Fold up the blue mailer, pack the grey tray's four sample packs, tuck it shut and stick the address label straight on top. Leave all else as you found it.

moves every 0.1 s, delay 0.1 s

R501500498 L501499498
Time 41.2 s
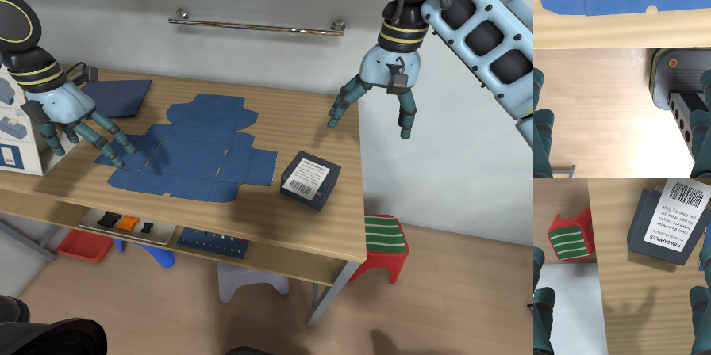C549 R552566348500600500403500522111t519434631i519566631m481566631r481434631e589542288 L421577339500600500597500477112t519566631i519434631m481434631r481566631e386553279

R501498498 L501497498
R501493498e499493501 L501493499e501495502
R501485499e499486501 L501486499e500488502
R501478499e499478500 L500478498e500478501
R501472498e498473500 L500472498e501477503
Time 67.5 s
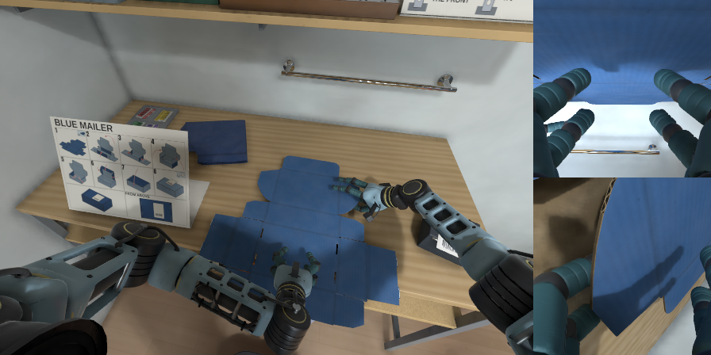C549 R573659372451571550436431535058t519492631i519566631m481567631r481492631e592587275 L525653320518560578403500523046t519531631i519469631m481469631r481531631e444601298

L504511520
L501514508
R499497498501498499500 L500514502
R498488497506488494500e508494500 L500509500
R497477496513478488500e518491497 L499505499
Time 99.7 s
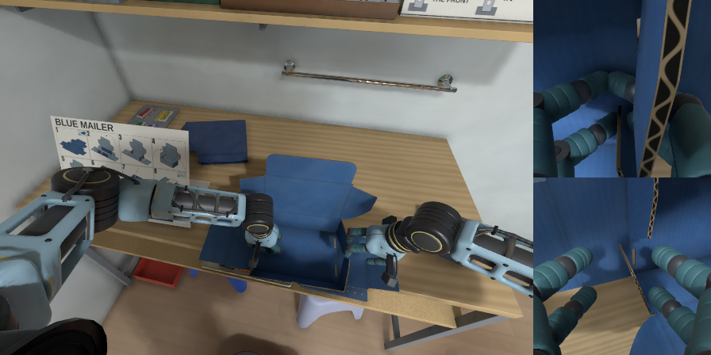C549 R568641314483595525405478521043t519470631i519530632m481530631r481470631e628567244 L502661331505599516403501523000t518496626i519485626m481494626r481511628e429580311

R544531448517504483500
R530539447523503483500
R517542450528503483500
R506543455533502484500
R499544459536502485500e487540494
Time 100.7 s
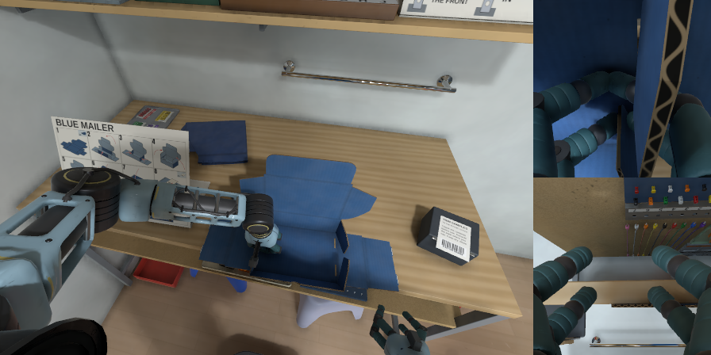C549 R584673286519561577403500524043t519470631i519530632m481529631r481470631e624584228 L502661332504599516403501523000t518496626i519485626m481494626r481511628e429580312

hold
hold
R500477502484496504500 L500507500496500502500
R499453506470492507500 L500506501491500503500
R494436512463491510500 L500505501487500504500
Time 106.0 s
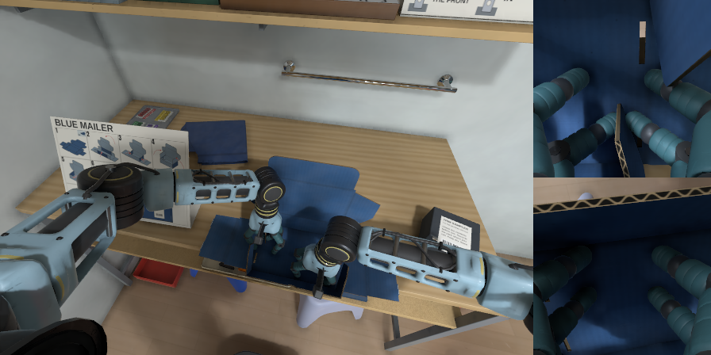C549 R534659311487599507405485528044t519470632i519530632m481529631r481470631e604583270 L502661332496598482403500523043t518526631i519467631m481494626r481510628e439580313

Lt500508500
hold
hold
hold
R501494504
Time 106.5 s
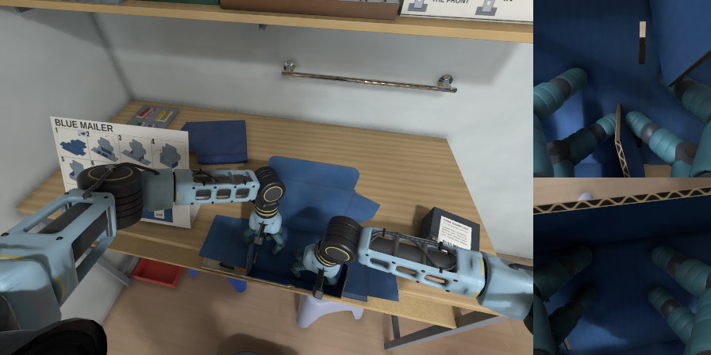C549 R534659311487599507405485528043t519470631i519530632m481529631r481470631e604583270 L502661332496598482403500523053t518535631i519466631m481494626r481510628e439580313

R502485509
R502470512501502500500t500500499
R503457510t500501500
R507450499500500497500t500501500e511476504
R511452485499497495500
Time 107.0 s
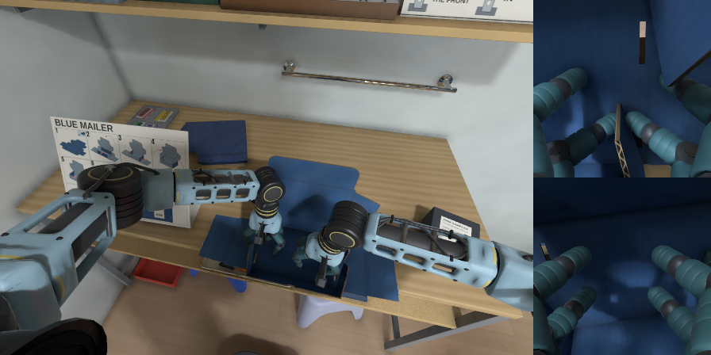C549 R535646314488599508405486529044t519470631i519530632m481529631r481470631e606577271 L502661332496598482403500523053t518535631i519466631m481494626r481510628e439580313

R513467468498495492500
R513484455497494492500
R509499444497494492500
R505508440497496493500
R500522448499497495500
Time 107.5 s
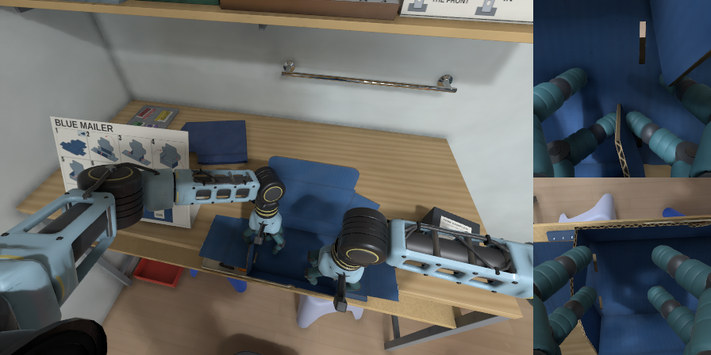C549 R540638295498600505402497522043t519470631i519530632m481529631r481470631e613574267 L502661332496598482403500523053t518535631i519466631m481494626r481510628e439580313

R497534463500499497500
R498533484502500498500
R500523500503500499500
R502512511503500499500
R503506516503500499500e498497505
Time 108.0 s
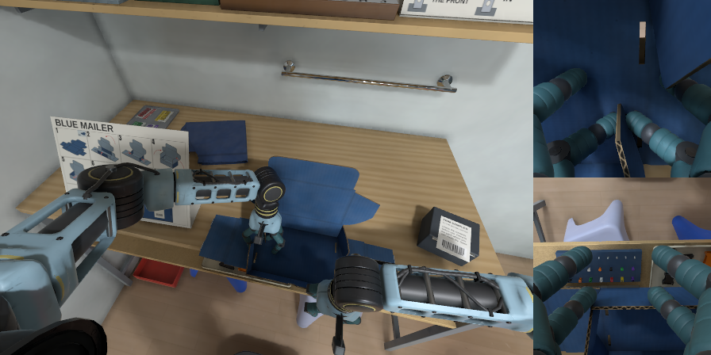C549 R540650288501600508402500521043t519470631i519530632m481529631r481470631e612579265 L502661332496598482403500523053t518535631i519466631m481494626r481510628e439580313

R504502520
R505500522
R504500517501500500500m500501500
hold
hold
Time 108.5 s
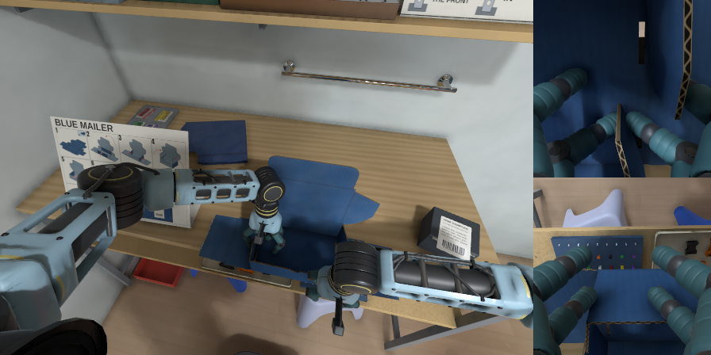C549 R542650296502599510402499521043t519470631i519530632m481529631r481470631e611578267 L502661332496598482403500523053t518535631i519466631m481494626r481510628e439580313

hold
hold
Lt500491500i500504501
Lt500492501i500508499
Lt500488499
Lt500488498i500508499
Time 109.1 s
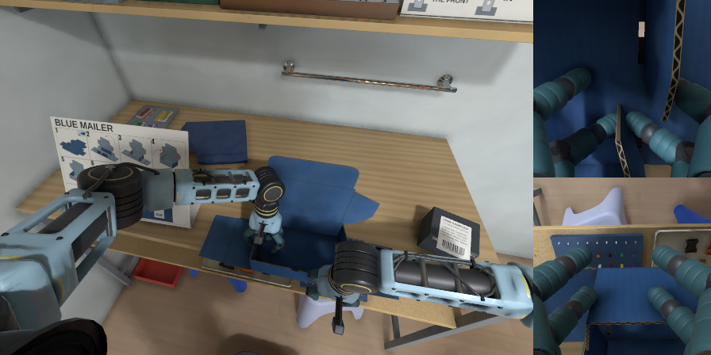C549 R542650296502599511402499521043t519470631i519530632m481529631r481470631e611578267 L502661332496598482403500523039t518527632i519472631m481494626r481510628e439580313

Lt500488498i500508499r500499500
Lt500490498i500508498
Lt500491498i500508498
Lt500491498i500508498
Rm500501501
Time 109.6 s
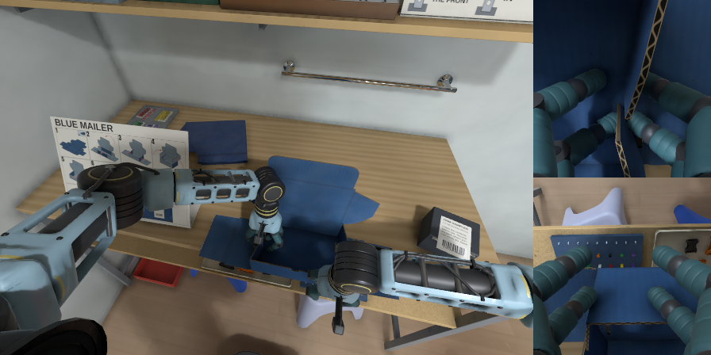C549 R542650296502599511402499521043t519470631i519530632m481529631r481470631e611578267 L502661332496598482403500523012t518511629i519483629m481494626r481510628e439580313

hold
hold
Rm500501500
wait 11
Rm500500499 Lt500492498i500503501
Li500507497
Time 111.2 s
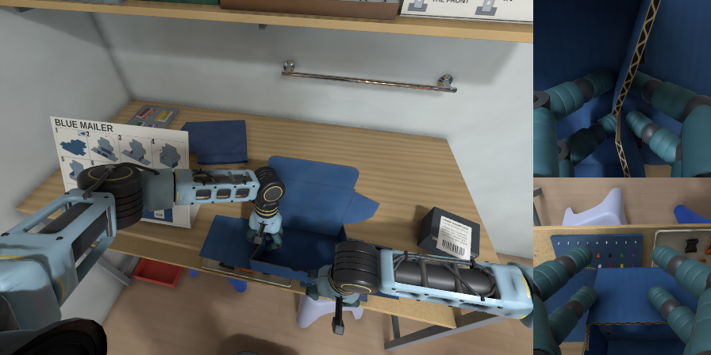C549 R542650296502599511402499521043t519470631i519530632m481530631r481470631e611578267 L502661332496598482403500523004t518506628i519486628m481494626r481510628e439580313

Lt500492497i500507497
Lt500491496i500507497
Lt501490495
Lt501490494
Lt501489493
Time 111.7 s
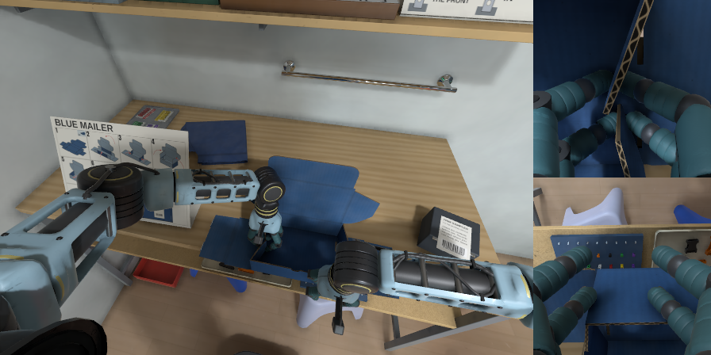C549 R542650296502599510402499521043t519470631i519530632m481529630r481470631e611578267 L502661332496598482403500523000t519501627i519486628m481494626r481510628e439580313

Rm500501501
hold
hold
R502502490503500499500 L499502499503500499500
R507504480508500498500 L499503498506500498500
R522508475514500498500 L499504498509500498500
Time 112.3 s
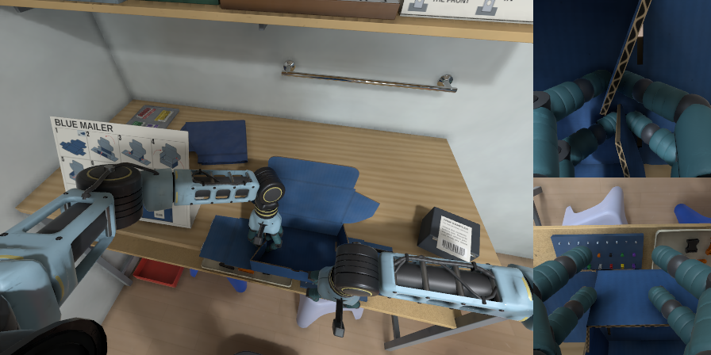C549 R543651293503599514402500521043t519470631i519530632m481530631r481470631e613578265 L502661332497599485403500523000t519500626i519485628m481494626r481510628e438580313

R538511476518500498500m500499500 L499504497509500498500
R552514478522500498500 L499504497509500498500
R558518480526500496500 L499504497509500497500
R558523485532500493500 L499505497509500497500
R555527491536501490500 L498505497509500497500
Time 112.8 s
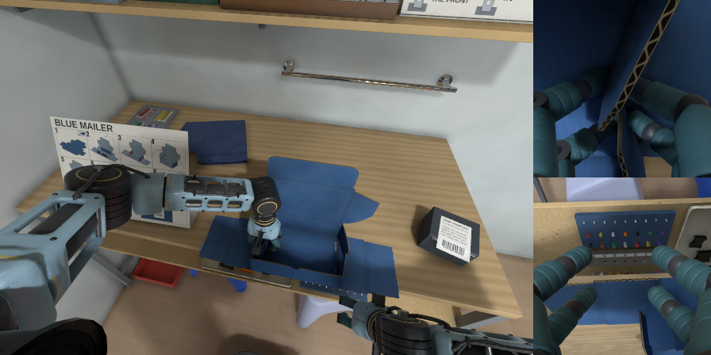C549 R564658286507588548402497521043t519470631i519530632m481530631r481470631e625576240 L502661332500600500403500523000t519499625i519484629m481495626r481512629e433580312

R550531497535500490500e501511472 L498506497509500498500t499493498e494499499
R544533502530500491500e495516489 L498507497509501498500t499494500
R535532506519500494500 L498508497510501498500t499495500m500503499r500498499
R527528509509500497500 L498509497510500498500t500493498r500498500
R516518507 L497509498507500499500t501490494i500506499r500498500
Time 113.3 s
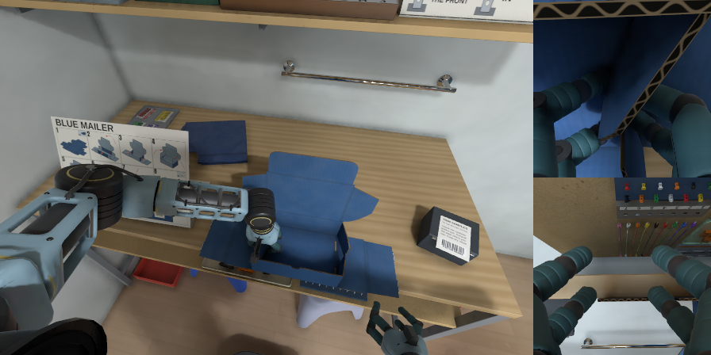C549 R583671288516562577402499520043t519470631i519530632m481530631r481470631e624581234 L502661332504599514403501523000t517499627i519485627m481496625r481513629e430579312

Lt502489492
hold
R500500501
hold
hold
hold
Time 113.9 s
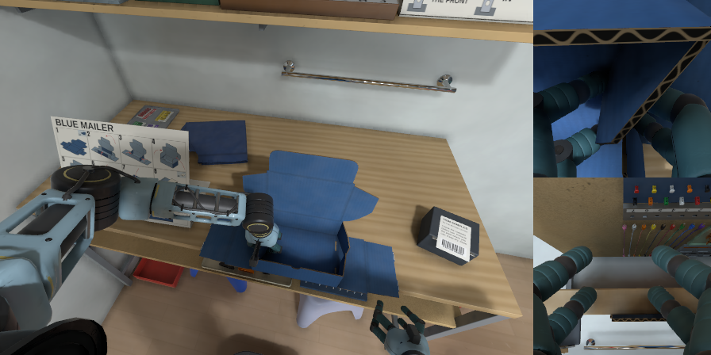C549 R585673289516562577402500520043t519470631i519530632m481530631r481470631e624581235 L503661332505599516403501523000t518498626i519484626m481496625r481514630e429579312

hold
R499499501
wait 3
R503500513
R506498523500499500500
R508488524500497499500
R507474515499495498500
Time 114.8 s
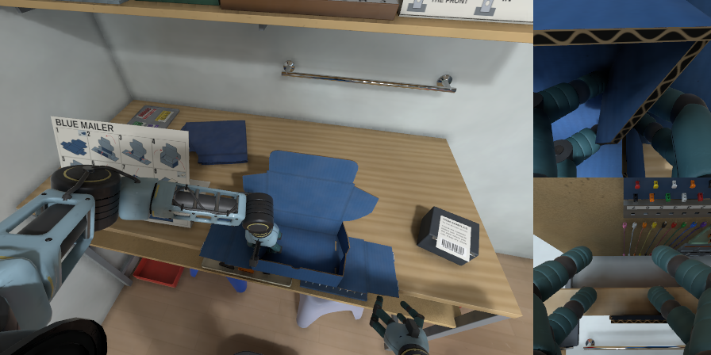C549 R587673294516561577402500520043t519470631i519530632m481530631r481470631e625580236 L503661332505599516403501523000t518498626i519484626m481496625r481514630e429579312

R506461509497493497500
R503453509494491496500
R499451510489489497500
R493451509484487498500
R487452511480484501500
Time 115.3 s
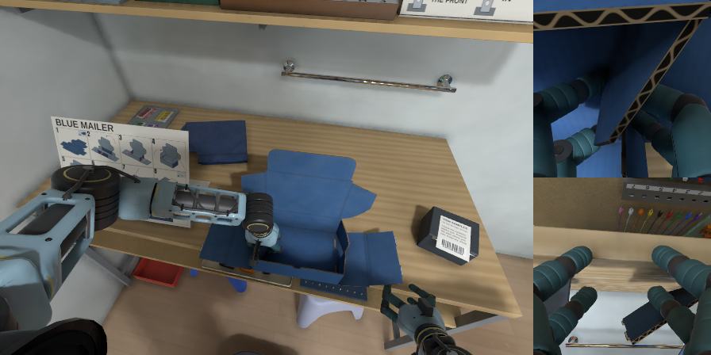C549 R588655298509569572400506507043t519470631i519530632m481529631r481471631e631565226 L502661332505599516403501523000t518497624i519483627m481496625r481514630e429579312

R480454514477481504500
R472458518475481510500
R466465521474483516500m500502500e501486527
R462475522475487522500e499488540
R462484523476490527500
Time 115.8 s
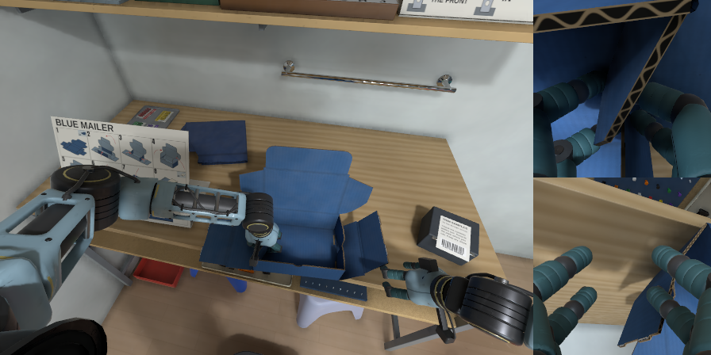C549 R578638304484589542402492481043t519470631i519530632m481529631r481470631e632557231 L502661332505599516403501523000t519497624i519483627m481496625r481514630e429579312

R465491523479496532500
R468496522482502535500
R473500523486507535500
R475503524489510532500
R476506522490512525500m500502500
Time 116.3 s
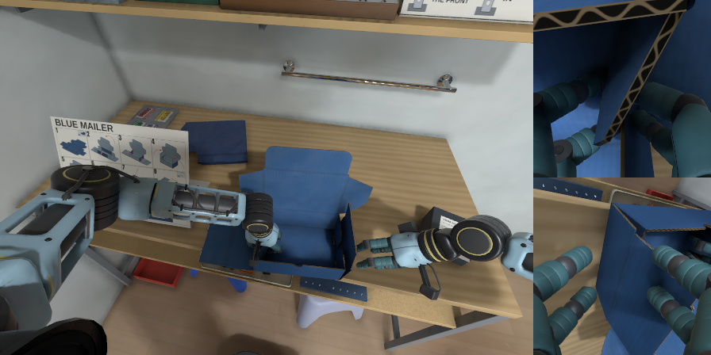C549 R563636313442579517419443489043t519470631i519530632m481529631r481470631e629560245 L502661332505599516403501523000t519497624i519483627m481496625r481514630e429579312

R475510518490513517500
R476516511490512507500i500501500m500501500
R479521506492509498500i500502500m500499500
R483520503493506487500m500499500e489490529
R487514502494503479500i500502500e486476536
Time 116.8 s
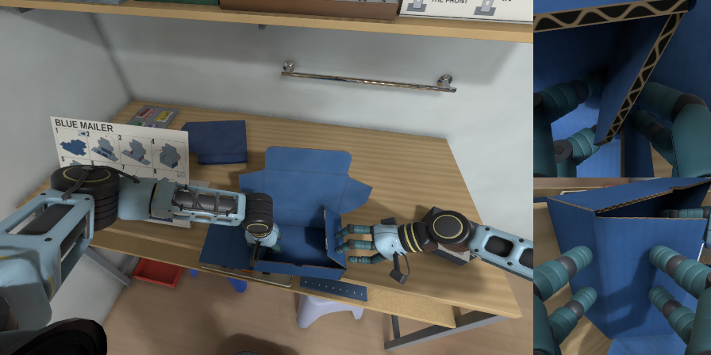C549 R553641319432572517429430511042t519470631i519529631m481530631r481470631e624564254 L502661332505599516403501523000t519497624i519483627m481496625r481514630e429579312

R490507502495502473500
R491505501495501471500e477470541
R492506502494501469500t500502500e471477542
R492507502494501468500e465483543
R493508502495501470500
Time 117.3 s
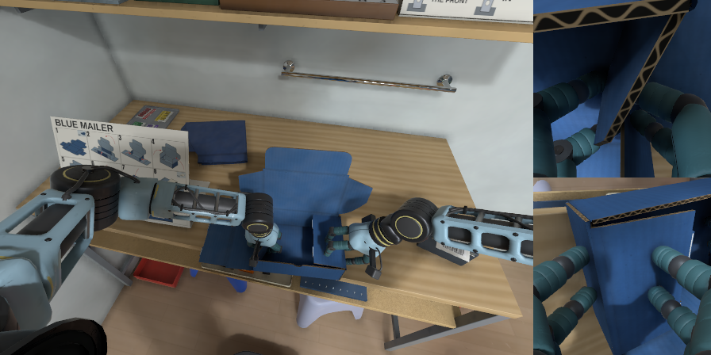C549 R550645319466594510408465517045t519469631i519530631m481530631r481470631e614552272 L502661332505599516403501523000t519497625i519483627m481496626r481514630e429579312

R494511502496501474500t500503500
R496520501497501480500i500500501
R497526501498501485500t500504499e474515519
R498522500
Ri500499500
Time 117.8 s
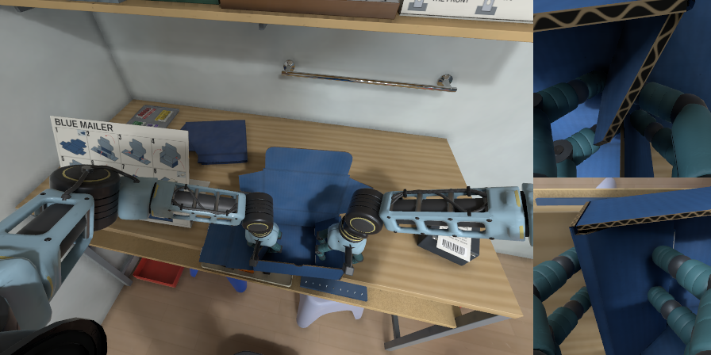C549 R549653320499600506402498519045t519469631i519530631m481530631r481470631e601554283 L503661332505599516403502523000t519497624i519483627m481496626r481514630e429579312

Rt500505500
R499502499t500504500i500495499m500496500r500505499
Rt500507499i500490498m500491499r500510498
Rt500509498i500486497m500487497r500514497
R500502499499499500500t500517495i500478493m500477492r500524492 L498509498500501502500r500498500
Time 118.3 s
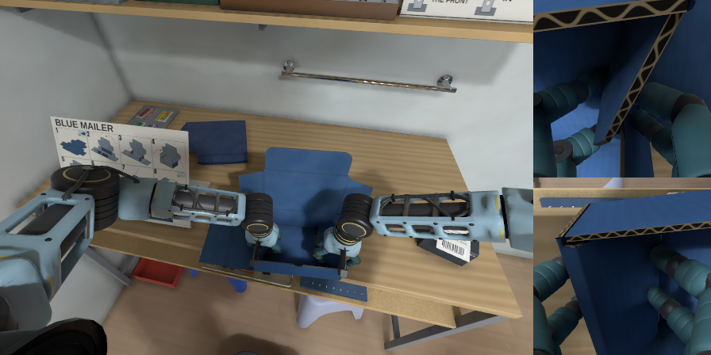C549 R549654320500600506402499519040t519469631i519525631m481527631r481472631e601555283 L502661332505599516403501523000t519497624i519483627m481496626r481514630e429579312

R501502499499498500500t500525491i500471487m500468486r500535484 L498509498498501502500i500505500
R500503500498498500500t500524492i500478490m500475489r500534484 L498509498497500502500
R498502501499497500500t500524492i500484493m500480491r500533484 L499509498497500502500i500504500r500498500
R496501501499497501500t500518494i500493498m500488495r500527486 L499508499497500501500r500498499
R497501501499497501500 L499508499497500501500
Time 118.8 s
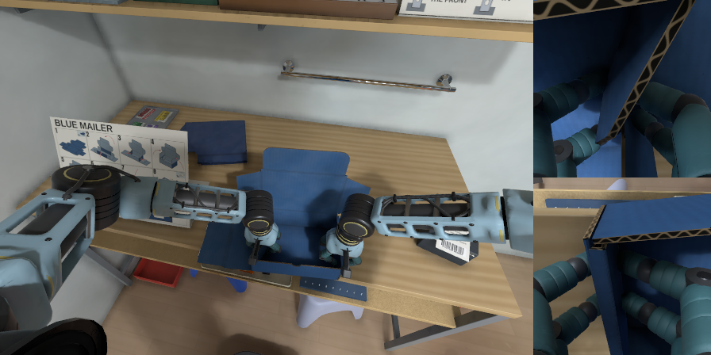C549 R551655320501600504401500517004t519483628i519503623m481505624r481486627e601555283 L502661332503599512403500523000t519497625i519483626m481497625r481515631e430579312

R497502501498497501500r500527486 L500508499496500501500i500502500
R498502501m500487494 L500508499496500501500
R499503501499497501500 Li500503500
R500504501499497501500
R500504501498497501500
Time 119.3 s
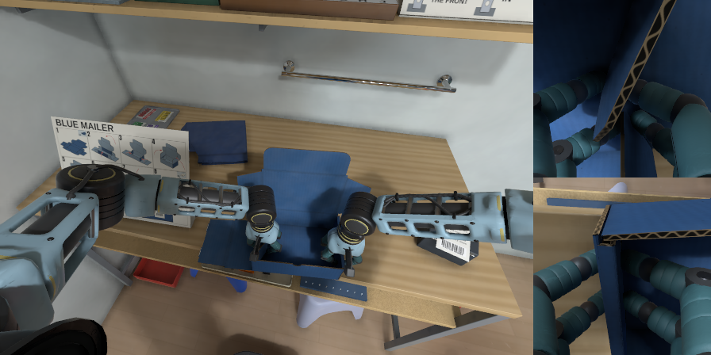C549 R552655320500600502401500513003t519485628i519505625m481506625r481487628e602556283 L502662332502600507403500523000t519497624i519482627m481496625r481514629e432579313

R501505501498497501500 Li500502500
R501505501499498504500
R502504501500499508500i500489495m500487494r500527485
R503504501500499510500
R503504501500499511500
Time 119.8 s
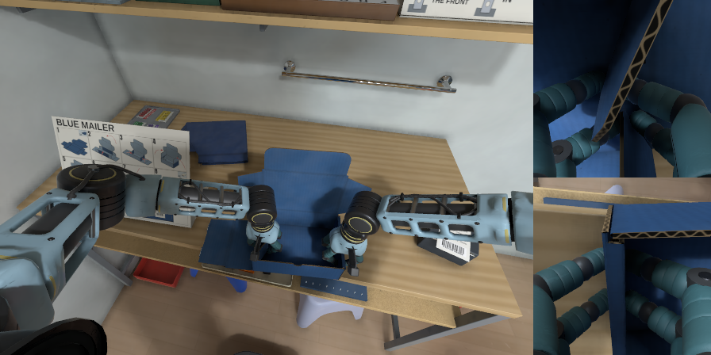C549 R553655320494600501401494511004t519486627i519506625m481507626r481487628e605557280 L502662332502600507403501523000t519496624i519481626m481496625r481514629e432579313

R503503501501499512500
R503503501501499512500i500486494m500485492
R503503501501499512500m500484492
R503503500500499510500i500485493m500483491
R502502500500500503500i500484492r500524486
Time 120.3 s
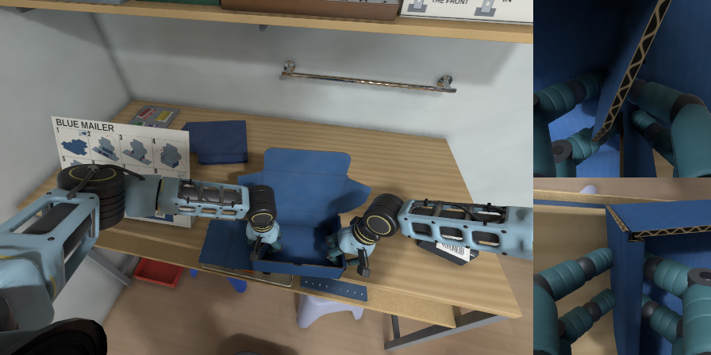C549 R554655320477597503403477510004t519488627i519509627m481509627r481489627e612559274 L502662332502600507403500523000t519496624i519481626m481496625r481514629e432579313

R500502500499500494500i500483491m500481490
R499502501498500488500e484492516
R499502501498499485500
R499502501498499485500
R499502500498499485500
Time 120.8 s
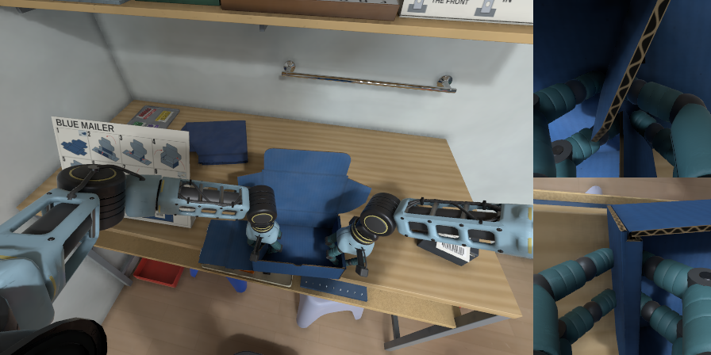C549 R554656320488599502401488510004t519488627i519509627m481509627r481490627e606557279 L502662332502600507403500523000t519496624i519481626m481496625r481514629e432579313

Ri500484492
Rm500482491
R501501500500500498500m500483491
Ri500485493
hold
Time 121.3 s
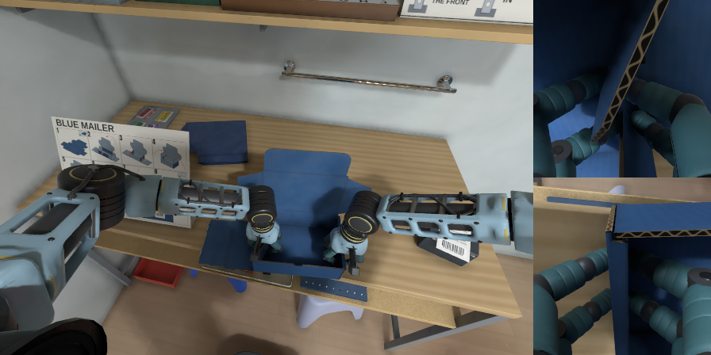C549 R553656320499600501401499511004t519488627i519508627m481509626r481489627e603556282 L502662332502600507403500523000t519496624i519481626m481496626r481514629e432579312

hold
R500502495499502500500
R499502490499505500500
R497502485499507500500
R496502484499507500500
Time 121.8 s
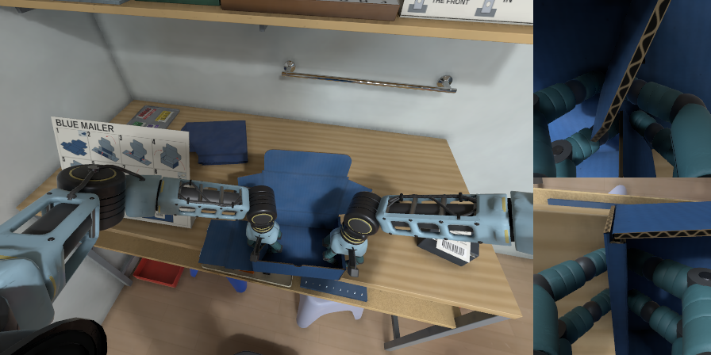C549 R553656318499600501401499514004t519488627i519508626m481509626r481489627e604556281 L502662332502600507403501523000t519496624i519481626m481496626r481513629e432579312

R497501488499505500500
hold
hold
hold
Rt500510495i500490495m500487494r500519489
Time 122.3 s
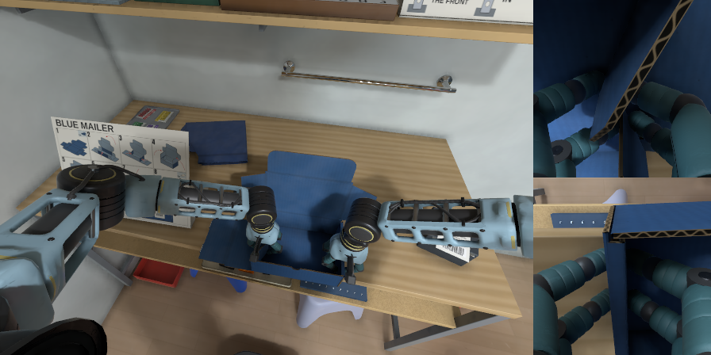C549 R552656315499600501402499520004t519487627i519508626m481509626r481489627e604556281 L502662331502600507403501524000t519496624i519481626m481495626r481512629e432579312

R499501499500499500500t500503498i500496498m500496498r500507497
Rt500499500i500501500m500501500r500499500
R500500500499498500500t500497500i500503500m500503500r500497500
R500500500499498500500t500496500i500505500m500505500r500496500
Rt500487502i500518503m500516503r500487502
R500500501500499500500t500487503i500518504m500517504r500484503
Rr500488503
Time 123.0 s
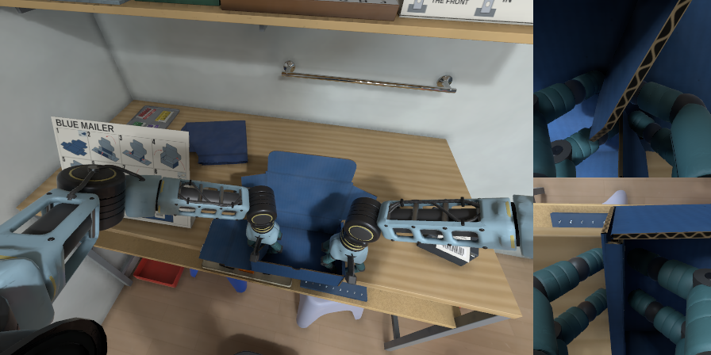C549 R552655315499600500402499518024t519478629i519518628m481518628r481480629e604556281 L502662331503600507403501524000t519496624i519481626m481495626r481512629e432579312

Rm500508502
Rt500499501i500504501
Rt500499501
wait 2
R501500500
hold
R501501499
hold
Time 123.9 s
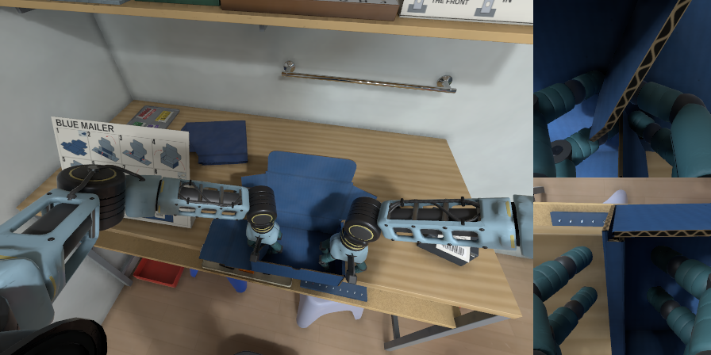C549 R553655316499600500402499517042t519470631i519529631m481529631r481471631e604556281 L502662332503600507403501524000t519496624i519481626m481495626r481512629e432579312

hold
hold
R503488508
R505476515
R508466516500500501500
R511466510500500503500
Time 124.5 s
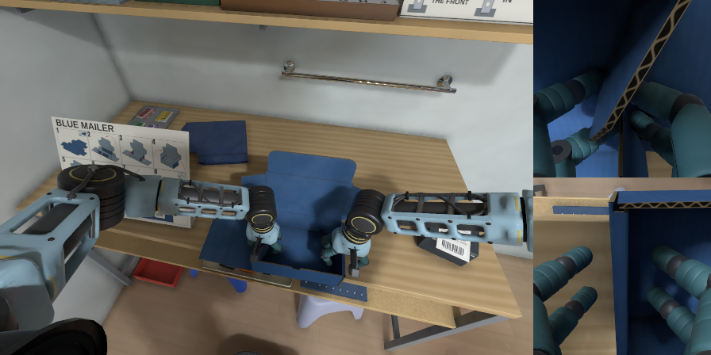C549 R554649319499600500402499517042t519470631i519529631m481529631r481471631e606553280 L503662331503600507403501524000t519496624i519481626m481495626r481512629e432579312

R517472504501500505500
R522482500501500506500
R518494498
R510503499
R502508500
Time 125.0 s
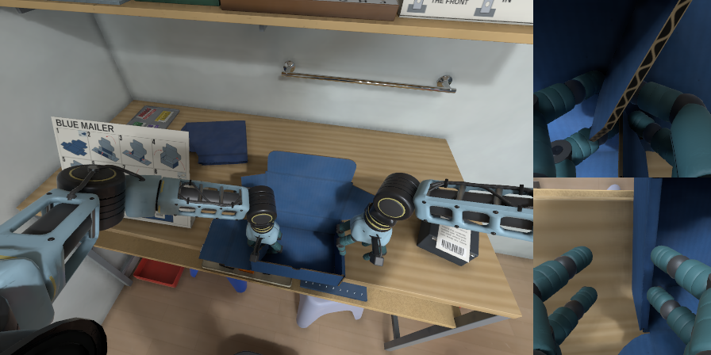C549 R561642320492600501402492517042t519470631i519529631m481529631r481471631e613550273 L502662332502600507403501524000t519496624i519481626m481495626r481512629e432579313

R500509501
R500509500
R500509499
Rm500502501
Ri500501501
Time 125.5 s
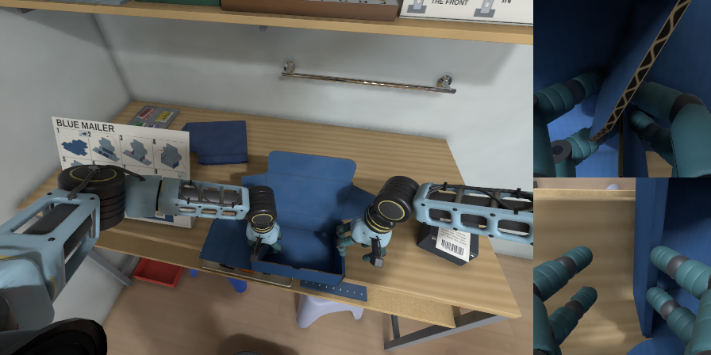C549 R561644321492600502402491517042t519470631i519529630m481528630r481471631e613551274 L503662332503600507403501524000t519496624i519480626m481495626r481512629e432579313

R501508499
hold
Ri500501502
Ri500502502m500502502
R497502501499500496500t500502500i500499501m500499501r500503500 L499506500t500496497i500502500m500502499
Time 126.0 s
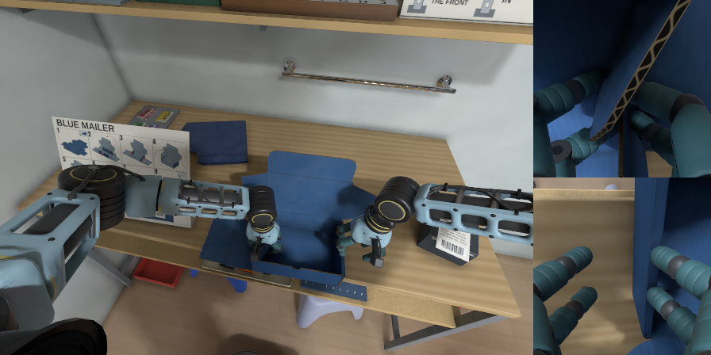C549 R561644321491600502402491517042t519470631i519529630m481529631r481471631e613552274 L503662332503600507403501524000t519496624i519480626m481495626r481512629e432579313

R489490503498499493500t500509498i500488498m500488498r500514497 L499505501499499501500t500499500i500501500m500501500r500500501
R475483508498499491500t500517495i500476493m500476493r500526492 L498503501498498501500t500502500i500498500m500498500r500502500
R459484513t500521493i500471489m500471489r500530488e465490529 L498502501498497501500t500504500i500496500m500496500r500505500
R450493516t500496502i500506502m500507502r500492502 L497500500498497501500t500515502i500489502m500489501r500512501
R450501516 L497498500498497501500t500527505i500477504m500477504r500523503
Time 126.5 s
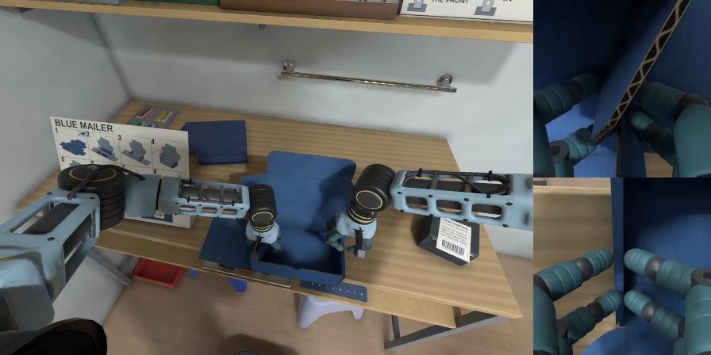C549 R549639324499600500401499516002t519488627i519506625m481508626r481493625e602548281 L502662331501600504402500521008t519502625i519478626m481491626r481514628e432579312

R458516513 L498497500498498500500t500528505i500473504m500481504r500526503
R470539510r500491502 L499496500498498500500t500518504i500474503m500487503r500522502
R482553506t500498500 L499496499498498500500t500509502i500482501
R492551503e478531506 L499496499498498501500t500504501i500503501m500497501r500498500
R497538500 L497492500498498501500t500501500i500512500r500496500
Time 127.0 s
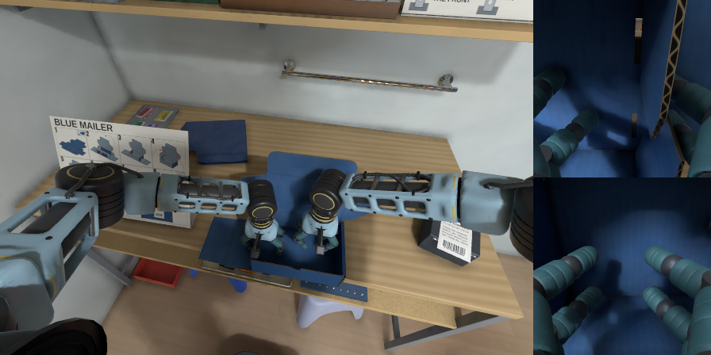C549 R536654328500600499401500517034t519475631i519525631m481525631r481475631e588560288 L501660331500600501402500517064t519529631i519449631m481472631r481540631e431578312

R500526499i500501500 L494485500r500490500
R501518499 L490475500i500512500r500495500
R501512499 L486466501i500512500r500495500
R501508499 L482461503t500498500i500503500m500503499
L477460507t500493499i500508499m500511498r500489498
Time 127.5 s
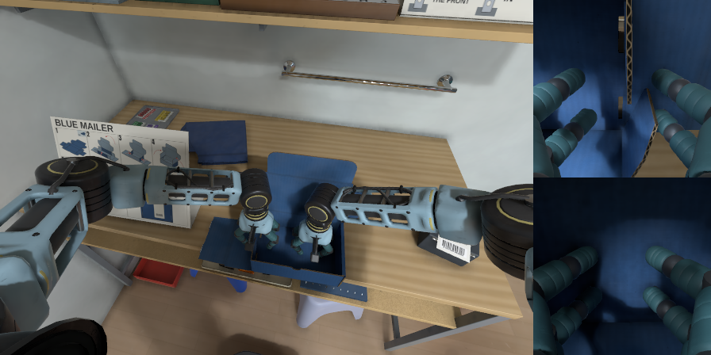C549 R536661329500600500401500517034t519474631i519525631m481525631r481475631e586564289 L496649332500600501401500516046t519529631i519467631m481471631r481532631e425573313

L469467511501506498500t500499500i500502500m500501500r500498500
L457481517506516493500t500502500i500503500m500497500
L450493521510526488500t500504501m500494501
Rr500499501 L451501522514533485500
Ri500501501 L464510522514532485500
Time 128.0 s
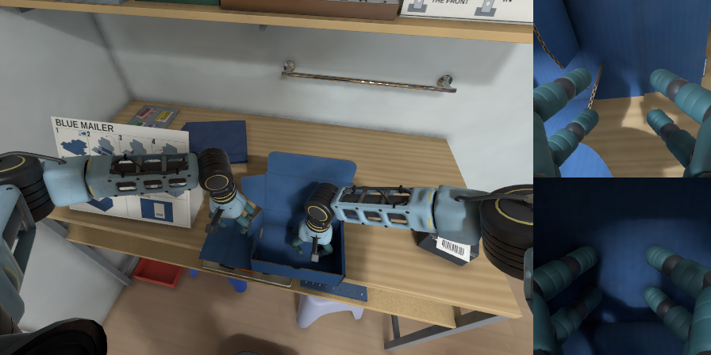C549 R536661329500600500401500517034t519474631i519525631m481525631r481475631e586564289 L479640340514599509410509542043t519529631i519470631m481472631r481529631e405566302

Rt500501501 L482527521513524488500e481500482
Rm500501501 L499539517510517491500
L512540510509514493500
L522530502506510495500
L530517493503502496500
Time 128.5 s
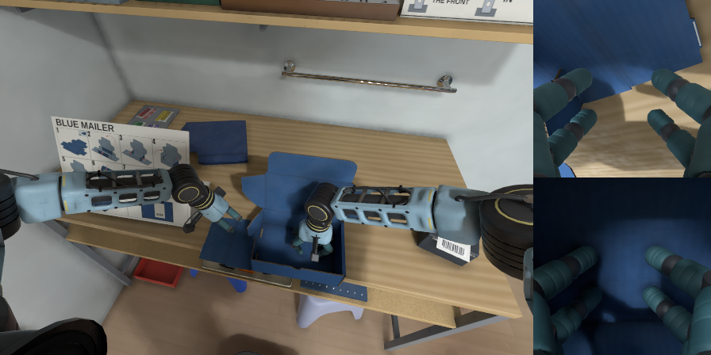C549 R536661329500600500401500516034t519474631i519525631m481525631r481475631e586564289 L478654346532593517428512568043t519529631i519470631m481471631r481530631e402570299

Rm500501501 L537507486497492496500
Ri500502501 L540502484492481494500
L540500485488472492500
Rm500502501 L540500488485465489500m500499500
Rt500502501 L539500494484467490500
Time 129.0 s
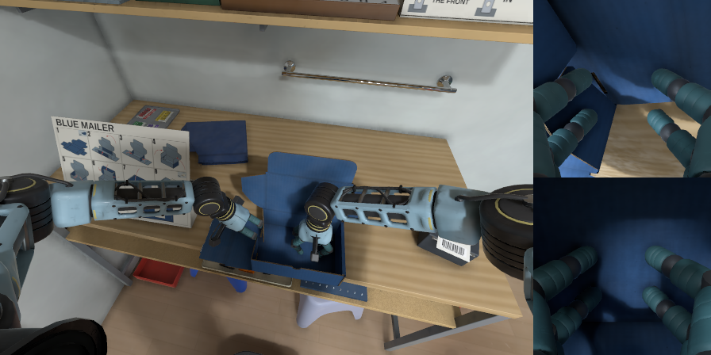C549 R536661329500600500401500516034t519474631i519525631m481525631r481475631e586564289 L494656341537592517413527542043t519529631i519470631m481472631r481530631e410576303

L537500502487477493500
L531500507491488496500e524507512
Rt500502500i500502501 L519500505m500497500
hold
Rt500501500 Lm500497501
